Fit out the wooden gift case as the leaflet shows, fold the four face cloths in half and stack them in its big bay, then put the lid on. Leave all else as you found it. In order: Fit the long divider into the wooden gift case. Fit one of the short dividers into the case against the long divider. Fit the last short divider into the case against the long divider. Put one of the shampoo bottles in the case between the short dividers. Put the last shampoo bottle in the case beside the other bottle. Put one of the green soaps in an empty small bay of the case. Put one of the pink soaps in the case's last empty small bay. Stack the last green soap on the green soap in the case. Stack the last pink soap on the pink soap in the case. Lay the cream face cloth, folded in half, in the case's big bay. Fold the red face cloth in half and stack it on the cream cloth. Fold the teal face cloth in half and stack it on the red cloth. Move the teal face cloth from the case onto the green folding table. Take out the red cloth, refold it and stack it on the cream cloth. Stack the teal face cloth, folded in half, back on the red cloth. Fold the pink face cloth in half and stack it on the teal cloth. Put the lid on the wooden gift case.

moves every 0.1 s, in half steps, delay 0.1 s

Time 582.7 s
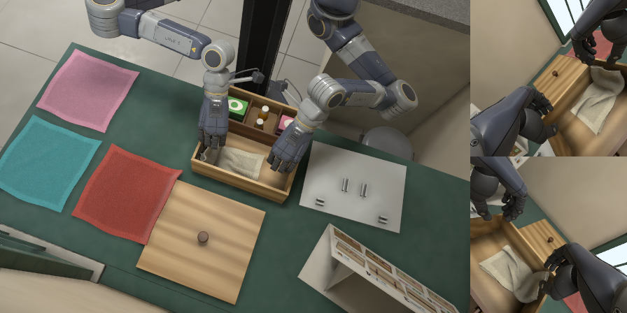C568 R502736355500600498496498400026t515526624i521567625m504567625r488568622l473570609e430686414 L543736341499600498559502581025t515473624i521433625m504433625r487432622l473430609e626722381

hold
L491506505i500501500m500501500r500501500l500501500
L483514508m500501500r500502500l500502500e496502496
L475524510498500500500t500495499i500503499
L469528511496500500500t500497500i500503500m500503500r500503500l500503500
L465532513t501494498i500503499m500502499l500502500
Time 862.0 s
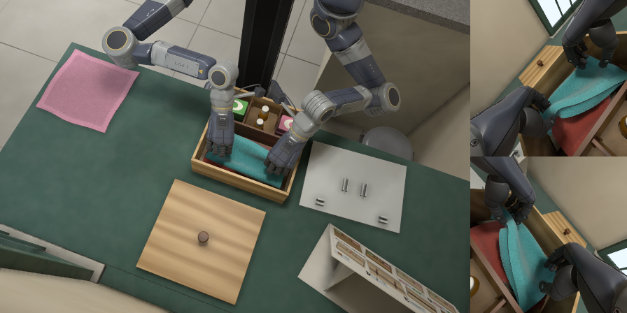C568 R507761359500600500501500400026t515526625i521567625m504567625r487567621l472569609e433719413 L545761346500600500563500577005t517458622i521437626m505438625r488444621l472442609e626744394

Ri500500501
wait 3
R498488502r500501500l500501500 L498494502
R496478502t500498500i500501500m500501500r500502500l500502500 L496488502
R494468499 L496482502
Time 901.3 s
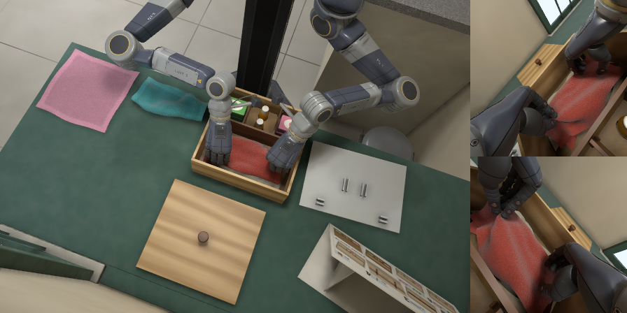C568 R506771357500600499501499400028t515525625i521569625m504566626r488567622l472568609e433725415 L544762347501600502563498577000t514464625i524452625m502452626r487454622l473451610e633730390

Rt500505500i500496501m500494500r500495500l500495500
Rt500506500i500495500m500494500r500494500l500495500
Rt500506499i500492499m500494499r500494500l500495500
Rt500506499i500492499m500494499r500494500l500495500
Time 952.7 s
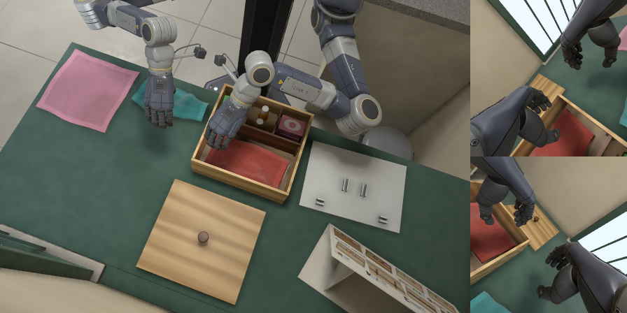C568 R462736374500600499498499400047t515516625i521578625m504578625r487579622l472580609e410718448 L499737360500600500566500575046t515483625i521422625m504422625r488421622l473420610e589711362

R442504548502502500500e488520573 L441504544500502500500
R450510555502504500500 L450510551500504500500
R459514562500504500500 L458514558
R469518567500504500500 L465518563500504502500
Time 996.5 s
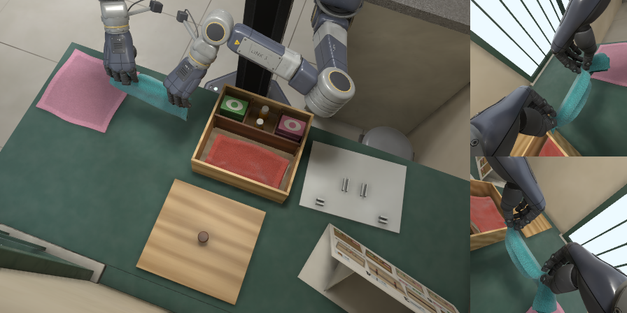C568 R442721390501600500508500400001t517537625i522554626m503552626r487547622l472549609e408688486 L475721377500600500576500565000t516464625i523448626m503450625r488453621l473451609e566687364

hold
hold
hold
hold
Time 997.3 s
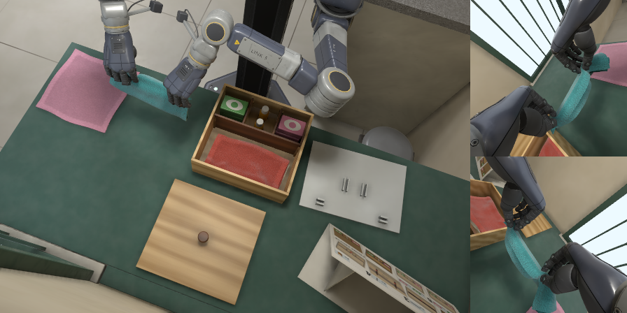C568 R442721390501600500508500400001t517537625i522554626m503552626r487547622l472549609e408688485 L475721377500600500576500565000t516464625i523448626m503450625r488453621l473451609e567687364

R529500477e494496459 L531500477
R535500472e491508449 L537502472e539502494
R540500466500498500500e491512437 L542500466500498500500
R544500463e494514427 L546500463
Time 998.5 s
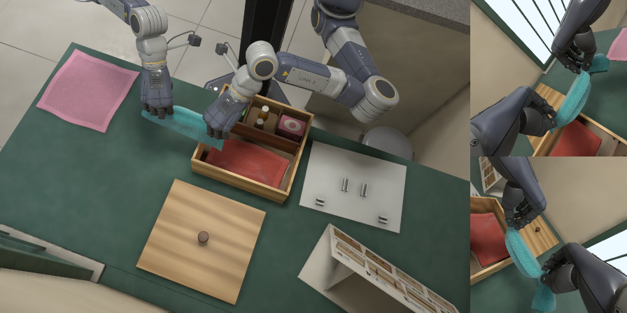C568 R469722364500600500513500401001t517537625i522554626m503552626r487547622l472549609e412693440 L503722352499600500573500568000t516464625i523448626m503450625r488453621l473451609e599694364

R558500464 L560500466
R560500470 L561500472
R563502475e536482448 L563500475e552512520
R565502477 L565502475500500498500e554508524
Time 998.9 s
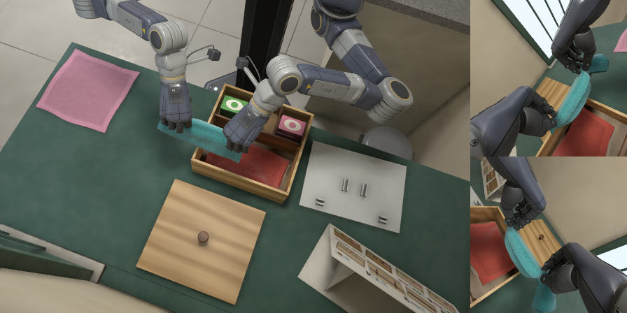C568 R482723356500600500513500401001t517537625i522554626m503552626r487547622l472549609e419690428 L516722345499600500572501569000t516464625i523448626m503450625r488453621l473451609e611698368

R565500479 L565502477
R563502479 L565502477
R561504478 L563502477
R559506478e545492459 L561506478
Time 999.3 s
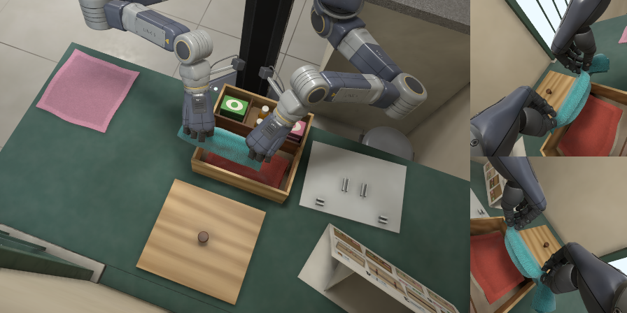C568 R496724351500600500513500401001t517537625i522554626m503552626r487547622l472549609e428688417 L530723339500600500572500569000t516464625i523448626m503450625r488453621l473451609e621702373

R548514483 L548516483
R534526488500498500500 L536528488
R519540492 L521540492502500498500e517526514
R508550497502500498500 L509548495e507522509
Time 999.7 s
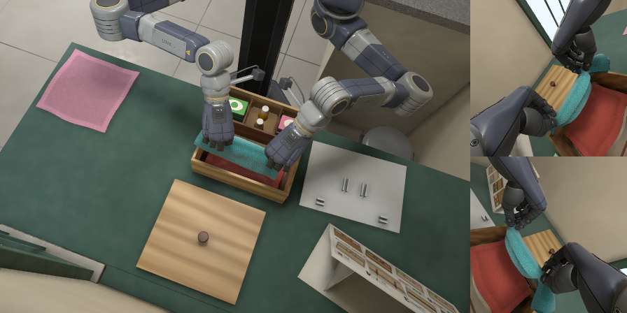C568 R506728347499600500514500401001t517537625i522554626m503552626r487547622l472549609e434689411 L540728335500600500572500569000t516464625i523448626m503450625r488453621l473451609e627708378

R500552500504500498500 L502548498504500498500
R498548500504500498500 L500546500504500498500
R496542500504500498500 L500540500504498498500
R496536502504500498500 L500536500504500496500
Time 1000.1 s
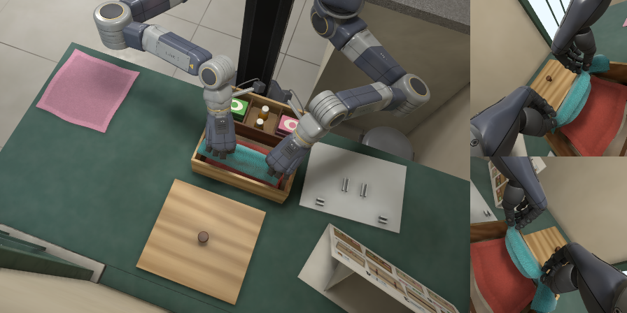C568 R507739346501600503514503401001t517537625i522554626m503552626r487547622l472549609e434695410 L540739334501600503572497569000t516464625i523448626m503450625r488453621l473451609e627713379

R496528502504500498500 L498530500504500498500
R496522502e500506500 L498522500502500498500
R498512502 L500510502
hold
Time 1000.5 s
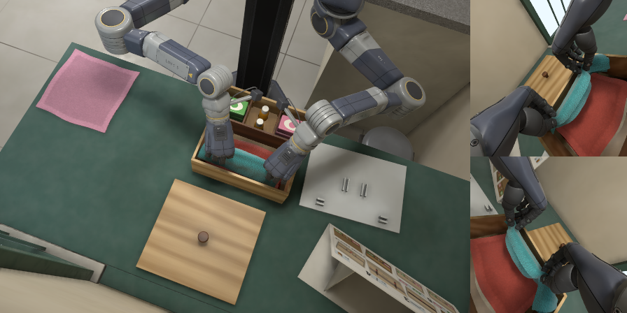C568 R507745346501600506514506401001t517537625i522553626m503552626r487547622l472549609e434697410 L540745334502600506572494569000t516464625i523448626m503450625r488453621l473451609e627716379

R498498504500500500500
R498498504 L500498502
R498498502
hold
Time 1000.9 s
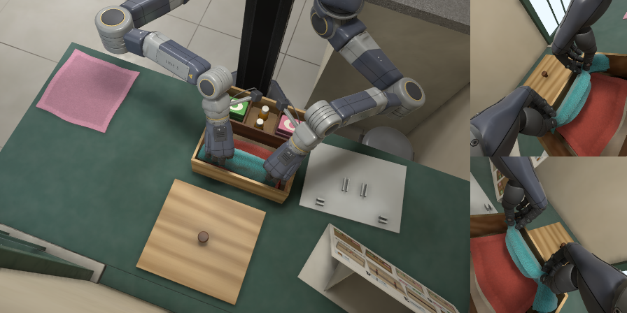C568 R507745346502600506514506401001t517537625i522554626m503552626r487547622l472549609e434697410 L540745334502600506572494569000t516464625i523448626m503450625r488453621l473451609e627716379

hold
R502500502496500502500 L504500500496500502500e509500507
R504502498490500503500 L508500499487500505500
R508504497481502506500 L510502497481500506500
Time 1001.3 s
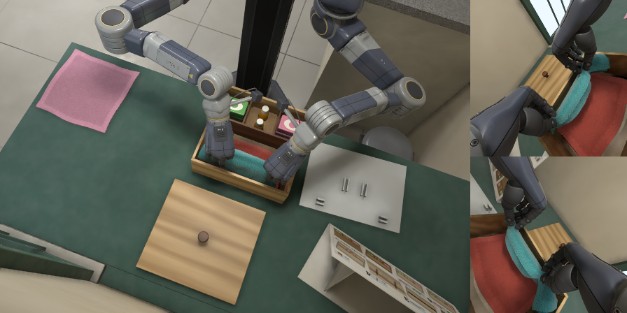C568 R507745345501600502514502401001t517537625i522554626m503552626r487547622l472549609e434697410 L541745334501600502572498569000t516464625i523448626m503450625r488453621l473451609e628716380

R508504497475502507500 L511504495475500507500
R508506499477500508500 L508508497477500508500
R504510498481500506500 L506512499481500506500
R502516500485500504500 L504516500485500504500
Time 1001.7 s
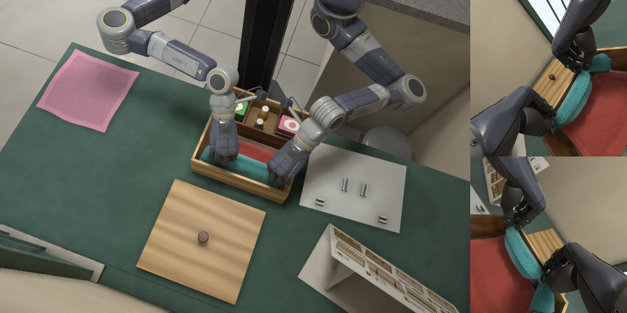C568 R509747343495599486514487402000t517538625i522554626m503552626r487547622l472549609e435698410 L543747332495599486572513568000t516463625i523448626m503450626r488453621l473451609e632723386

R502518504489500505500 L502516502487500505500
R501518506492500503500 L502516504490500503500
R501518506492500503500e502506498 L501516506492500503500
R501516508e500504500 L501518508e505510513
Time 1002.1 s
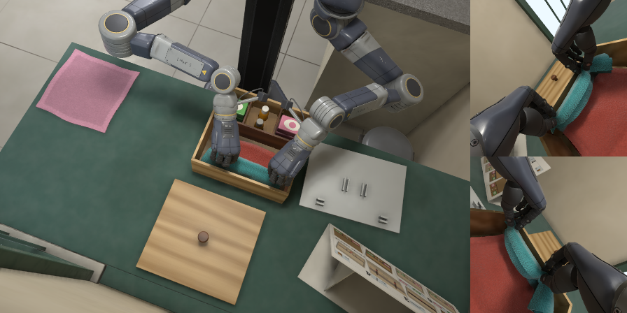C568 R509751343493598479514480403000t517538624i522554626m503552626r487547622l472549609e435700409 L543751332492597479571520567000t516463625i523447626m503450626r488453621l473451609e634728391

R501514508502500500500e500506500 L503516508502500498500e504500504
R501514510506500497500e500508500 L503512510506500497500
R501512512511500495500 L501510510510500497500
R501508512517500494500 L503508512517500494500
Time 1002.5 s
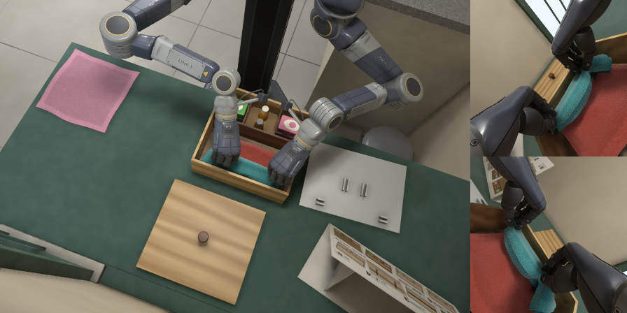C568 R510754345494598483514484402000t517538624i522554626m503552626r487547622l472549609e435701409 L544754334494598483571516568000t516463625i523447626m503450626r488453621l473451609e635728392

R500506514523500492500 L504506515523500490500
R502502514525500491500 L504502515525500491500
R502500514525500491500 L502500514525500491500
R502502516527500491500 L502500514527500491500
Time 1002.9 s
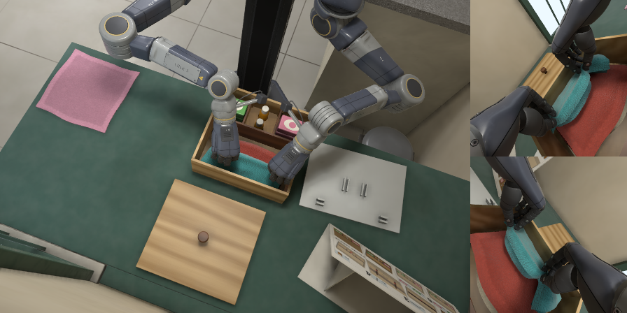C568 R511756349501600501513501401000t517538625i522554626m503552626r487547622l472549609e435702409 L545755337500600501572499569000t516463625i523448626m503450625r488453621l473451609e632723387

R502502516527500491500e502502496 L504502517527500491500
R502502516527500491500e505500494 L504502515525500491500
R504500517525500491500 L504500517525500491500
R504500517525500491500 L504500517527500489500e482474476
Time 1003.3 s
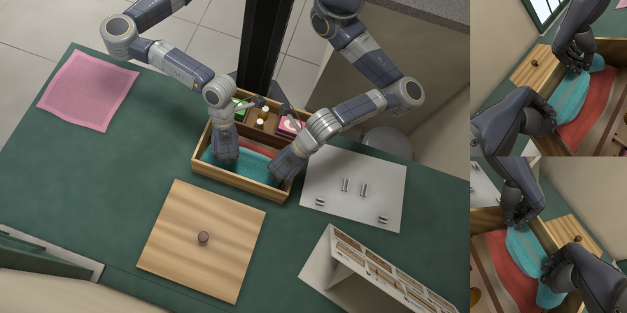C568 R512756352508597521514520403000t517537625i522554626m503552625r487547622l472549609e436703408 L546756341507598521571481567000t516463625i523448626m503450625r488453621l473451609e629720382

R502502516527500491500 L504500515527500489500
R502502516527500491500 L502502514525500491500
R502502516525500491500 L504502515525500491500
R502502514521500492500 L504502515523500492500
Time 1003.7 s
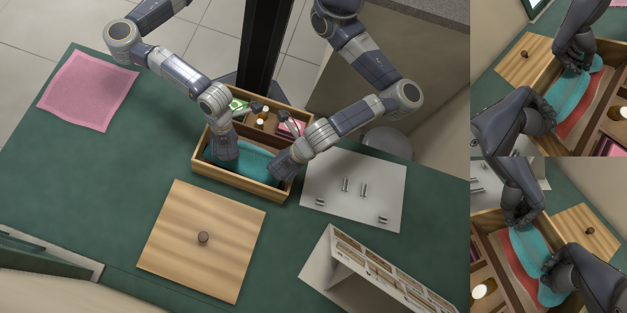C568 R513757356515590540516538409000t517537625i522553626m503551625r487547622l472549609e438706407 L547756344513591540569462562000t516463625i523448626m503450625r488453621l473451609e625716378

R502502514519498494500 L504500515519500494500
R503500512517500496500 L505500513515500494500
R501500510513500495500 L503500510511502495500
R499500506 L501500506506502497500
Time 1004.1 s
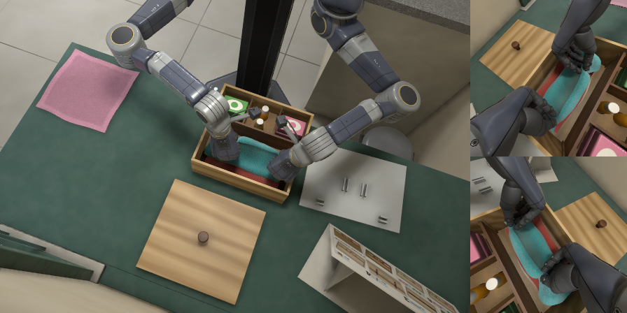C568 R514757359518584551518548414000t517537625i522553626m503551625r487547622l472549609e440708406 L548756347517585550568453556000t516463625i523448626m503450625r488453621l473451609e622716376

L500500504
hold
hold
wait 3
R501504508502500500500 L501502506502500498500
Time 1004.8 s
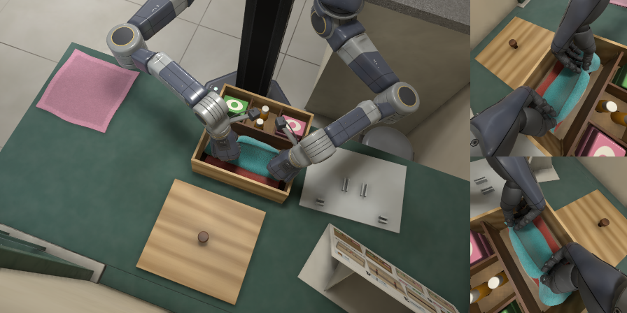C568 R514757359518584551518548414000t517537625i522553626m503551625r487547622l472549609e440708406 L548757347518584551568452555000t516463625i523448626m503450625r488453621l473451609e622716375

R503508512504500500500 L505506513504500498500
R504510515504500498500 L504510515504500498500
R502510514504500498500 L504512515504500498500
R502512514504500500500e500500500 L504512515
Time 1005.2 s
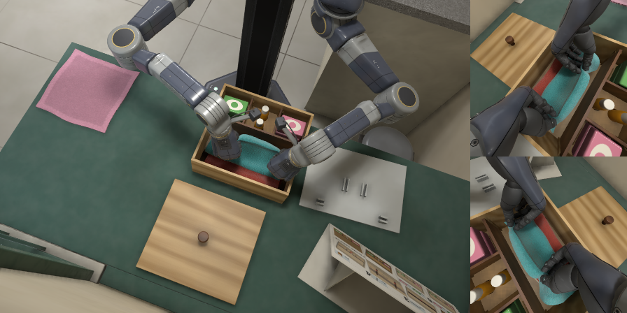C568 R515759361519582554518551416000t517537625i522553626m503551625r487547622l472549609e440710406 L549759350519582554567449554000t516463625i523448626m503450625r488453621l473451609e623717376

R502514514504500500500 L503512512502500498500
R503512512 L503512510
R501510510502500498500m501494497 L503510508502500498500t502476490m501506497
Rt500517493i498491496m501497498r500503500l500503500 L501506506t501482493i497510496m501503498r500497501l499497501
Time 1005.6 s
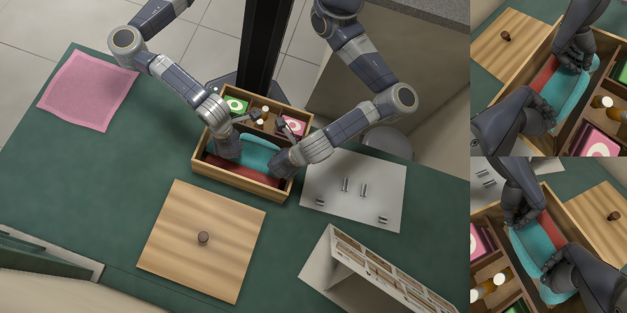C568 R516762363519581556518553417000t517537625i522553626m503551625r487547622l472549609e440711407 L550761352519581555567448553000t516463625i523448626m503450625r488453621l473451609e623719377

Rt499507498i498499499m501503500r500508500l499506500 Lt500493497i498500499m501496499r500492501l499493501
Rt498499499i499505499m501507500r500510500l500510500 Lt499501499i499494499m500492500r500490500l500492500
R500500502t498498500i499505500m500507501 Lt499503500i500492500m500492500r500490500l500493500
Ri500503499m500505500r500506500l500506500 L500498502i500496498m500494500r500494500l500494500
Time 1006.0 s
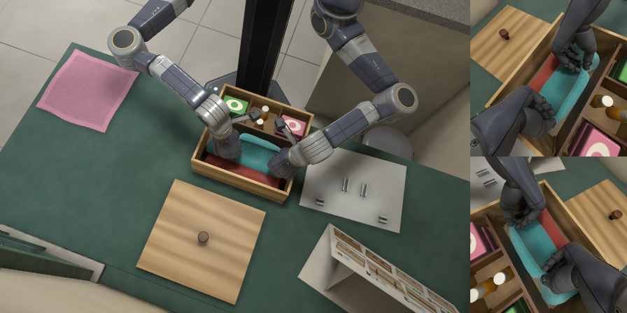C568 R516762363519581556519553417006t516536624i521558625m504557625r487556622l472558609e440711407 L550762352520581556566447553006t515463624i521442626m504443625r488444622l472443609e623719377

Rt499498500i500502500r500503500l501503500 Lt500502500m500498500e500492498
Rt500499500i501500500m500500499 Li500501499
Rt500496500i500503500m500503500r500504500l501505500 Lt500504500i500497501m500497501r500496500l500495500
R498496502i500503500r500504500 Lt500504500
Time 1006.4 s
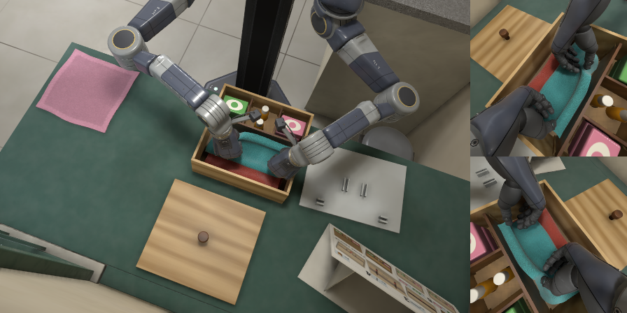C568 R516762363519581556519553417011t515534624i521559625m504560625r487560622l473562609e440711407 L550762352520581556566447553010t515466624i521440625m504440625r488440622l472439610e624718377

Rt500496500i500504500m500504500r500504500l500504500 L498496500t500505500i500496500m500495500r500495500l500495500
R498496500t500495500i500506500m500505500r500506500l500505500 L498494500t500505500i500495500m500494500r500495500l500494500
R498494498t500497500i500504500r500504500l500503500 L498494498t500503500i500497500m500497500r500497500l500497500
R498492496t500493500i500507500m500507500r500508500l500507500 L496494498t500507500i500493500m500493500r500493500l500493500
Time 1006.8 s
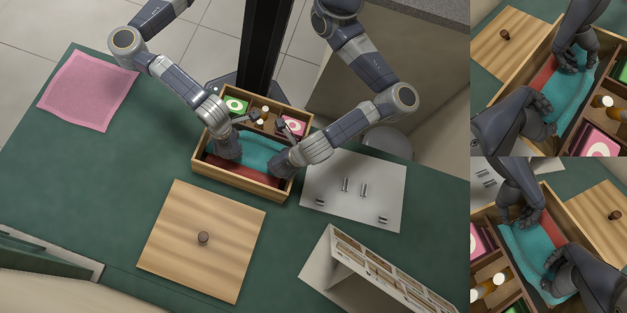C568 R516761363519581556519553417022t515528625i521566625m504565625r487566622l473568609e440710407 L550761351519581556566447553022t515472624i521435625m504434625r487434622l472432610e623718377

R498492496t500496500i500503500m500503500r500503500l500503500 L496492496t500504500i500497500m500497500r500497500l500497500
R496490498t500493500i500506500m500506500r500506500l500507500 L496490496t500507500i500493500m500494500r500494500l500494500
R496490498l500504500 L498488498i500496500m500496500
R498492498 L498492500
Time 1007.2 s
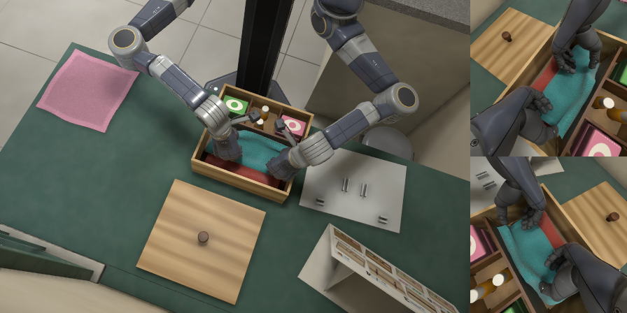C568 R515760362519581556519553417035t515522624i521572625m504572625r487572622l473575609e440710406 L549759350519581556566447553035t515478624i521428625m504428625r487428622l472426610e622717376

hold
L500498502
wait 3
R496500504
L498500504
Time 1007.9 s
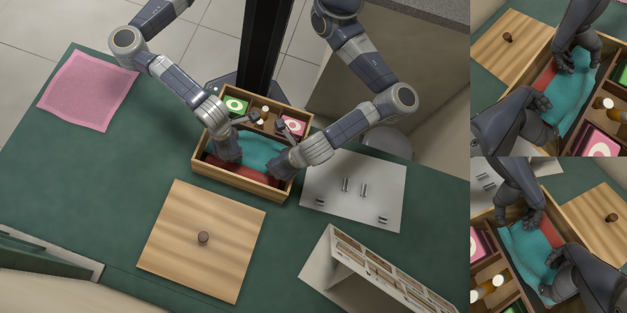C568 R516759361519581556519553417037t514521624i521573625m504573625r487574622l473575609e440710406 L549759350519581556566447553037t514479624i521427625m504427625r487427622l472425610e622716376

hold
hold
L498498502
hold
R496498502496500502500 L498496502496498502500
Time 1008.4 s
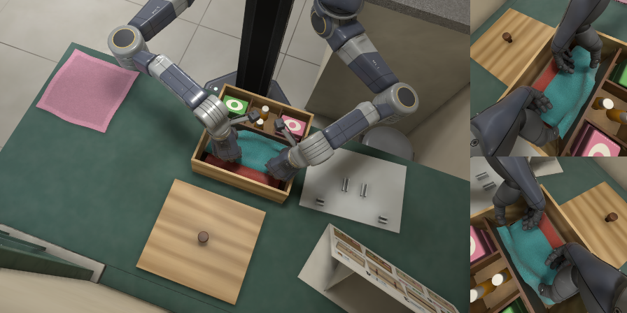C568 R515759361519581556519553417037t514521624i521573625m504573625r487574622l473575609e440710406 L549759350520581556566447553037t514479624i521427625m504427625r487427622l472425610e622716375

R492496501489500505500 L496494500490498503500
R488492499485502506500 L494492497483498504500
R486488497481504508500 L490488497479496506500
R484488496477504510500 L489488495477494506500
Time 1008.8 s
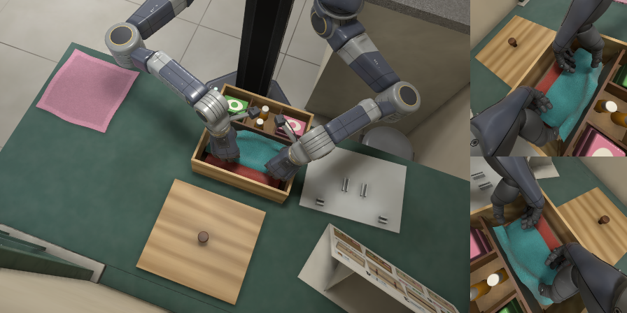C568 R513758360516587547515545412037t514521624i521573625m504573625r487574622l473575609e438708408 L548758348516587547567456560037t514479624i521427625m504427625r487427622l472425610e624717377

R484490496477504512500e481476512 L489490493475494505500
R484492496477504510500 L489494493475496505500e513498509
R482496496477506510500 L489498495477496508500
R482500496477506510500 L489500495477494508500
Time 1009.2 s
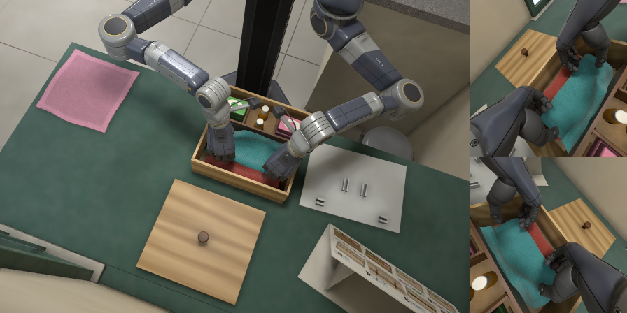C568 R509757358511595530509529405037t514521624i521573625m504573625r487574622l473575609e434702410 L545757346510595531566470569037t514479624i521427625m504427625r487427622l472425610e627717380

R484506496477504508500 L487504495477494506500
R485506494479504508500 L489504495477496506500
R484504496479506508500 L489506495477496506500
R484504496481506508500 L490504495479496506500
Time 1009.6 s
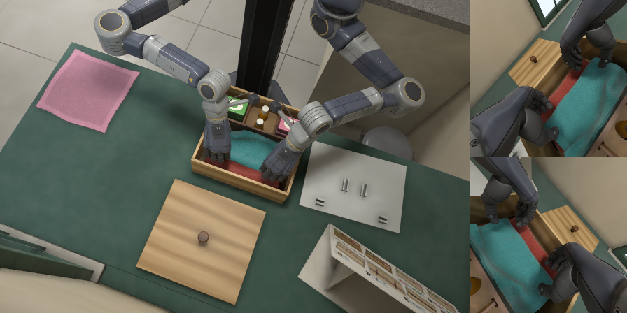C568 R506759356505599514504514401037t514521624i521573625m504573625r487574622l473575609e431702412 L542758343505599515564486575037t514479624i521427625m504427625r487427622l472425610e629720382

R488502499485504506500 L492504497483496504500
R492502499491502505500 L494502499490498503500
R496500500496500502500
hold
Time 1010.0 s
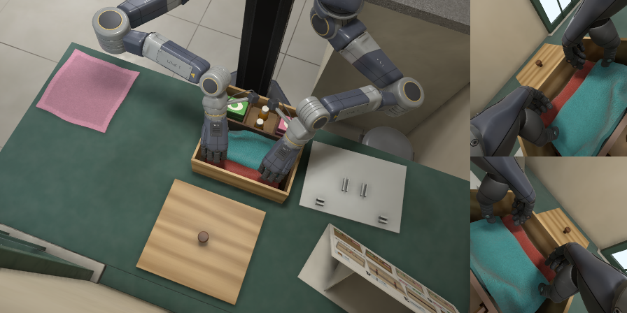C568 R504759355502600507502507400037t514521624i521573625m504573625r487574622l473575609e431701413 L541759342502600506563494577037t514479624i521427625m504427625r487427622l472425610e630722383

hold
hold
R500506504 L500506502t501500500m500501500
R498514502498500502500t501502500r500499500l500499500 L498512502498500502500t501498500r500501500l500501500e504504504
R498520502t501501500i500499500m500499500 L498518502t500499500i500501500
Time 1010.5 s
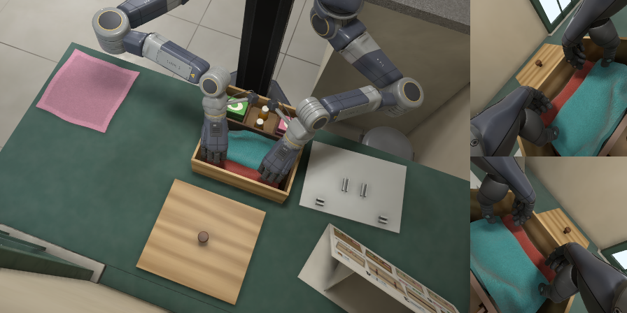C568 R504761355502600506502506400037t515521624i521573625m504573625r487573622l473575609e431702413 L541760342502600506563494577037t515479624i521427625m504428625r487427622l472425610e630722384

R500520502t500502500i500501500m500501500 L500520502t500499500i499500500
R502520502498502500500t500501500i500499500m500499500r500499500 L500522500498500500500t500495500i500503500m500502500
R502520502 L500522502t500499500i500501500m500501500
R500520504498500500500 L500518504
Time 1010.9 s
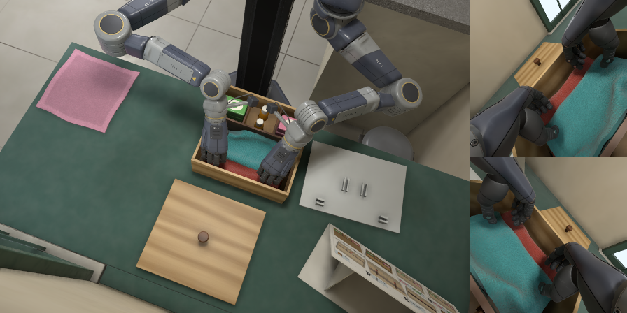C568 R504765355502600505501505400035t515523624i521572625m504572625r487572622l473574609e431705413 L541765342501600505563495577031t515476624i521429625m504429625r487428622l473426610e630725385

R500518504t500499500e500504500 L500516504t500502500
R500514504 L500514504498500500500
R500510502 L500510502
R500506502 L500504502
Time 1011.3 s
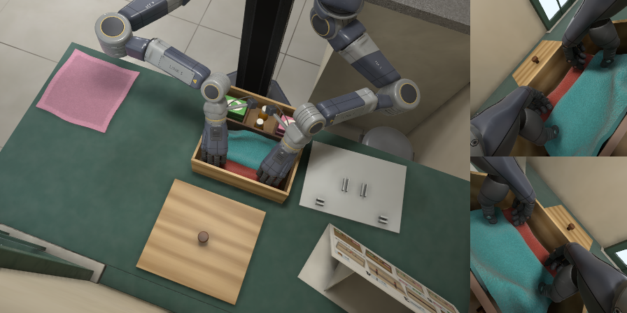C568 R504769355502600504501504400035t515522624i521572625m504572625r487572622l473574609e431706413 L541769342501600504563496577033t515477624i521429625m504429625r487428622l473426610e631727386

L500502502
hold
Lt500501500
Rt500501500
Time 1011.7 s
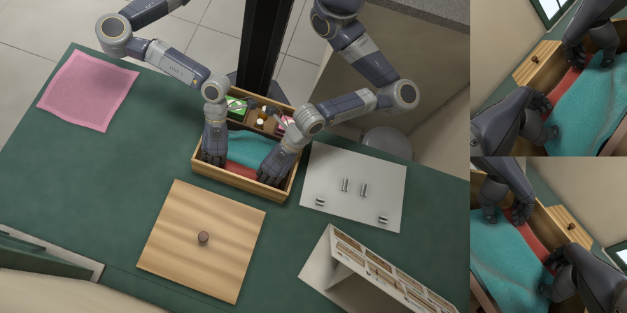C568 R504769355502600505501504400035t515522624i521572625m504572625r487572622l473574609e431706413 L541769342501600504563496577033t515477624i521429625m504429625r487428622l473426610e631727386

R500498502498500502500t500502500i500499500m500499500r500498500l500499500 Lt500499500i500501500m500502500r500502500
R500500504t500504499r500495500l500495500 Lt500495499i500502499r500507500l500506500
R499500506500500500500t500501500r500498500l500498500 L501498506t501486497i500507499m500504499
R499500508t500505500i500496500m500495500r500496500l500495500 L503500506t502478494i499511498m500505498l500506500
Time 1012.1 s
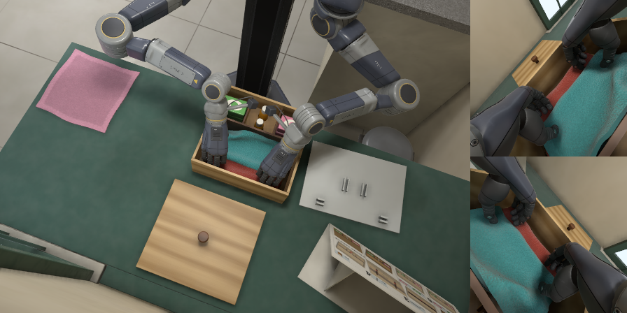C568 R504769356501600504501504400032t515524624i521571625m504571625r487568622l473571609e431706413 L541769343501600504563496577027t515473623i521431625m504431625r487433622l472430610e631727387

R499500508r500496500l500496500 L503500506t502480494i499510498m500506498r500502500
R499500510t500504500i500496500m500495500r500495500l500495500 L503498506t501487496i500508498m500505499r500503500l500504500
R499500510t500504500i500496500m500495500r500495500l500495500 L503498506t500493498i500506498m500505499r500504500l500504500
R499500508t500504500i500496500m500495500r500495500l500495500 L503500506i500506499
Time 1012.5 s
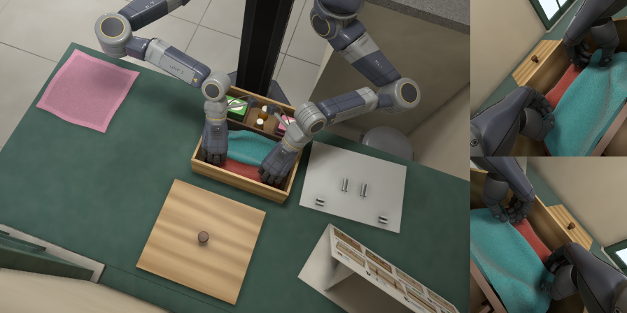C568 R504769357501600504501504400021t515529624i521566625m504565625r487564622l472566609e431707413 L542769344501600504563496577003t517456619i521439623m504438623r487437622l473435610e632727388

R499500508t500503500i500496500m500495500r500495500l500494500 L503500508t500494499i500507499m500504500r500503500l500503500
R499498508t500503500i500496500m500495500r500495500l500494500 L503498508t500493498r500503500l500503500
R499498508t500503500i500495500m500495500r500495500l500494500 L503498506t500492498i500508498m500504500r500503500l500503500
R499500506t500503500i500495500m500495500r500494500l500494500 L503500506t500491496i499510497m500504499r500503500l500503500
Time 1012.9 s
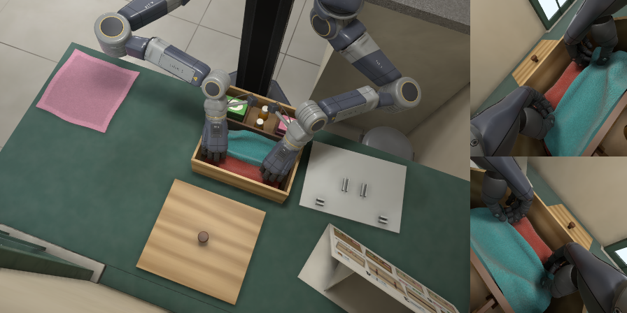C568 R504769358501600504501504400011t515534624i521562625m504559625r487557622l472559609e430707413 L543769345501600504563496577001t517456620i521439624m504441624r488441622l473439610e632728389

R499500506t500503500i500495500m500495500r500494500l500494500 Lr500503500l500503500
Rt500503500i500494500m500495500r500494500l500494500 Lt500490496i499511497m500504499
Rt500503501i500494500m500495500r500494500l501494500
Rt499504500i500493499m500494499r500495500 Lr500501500l500501500
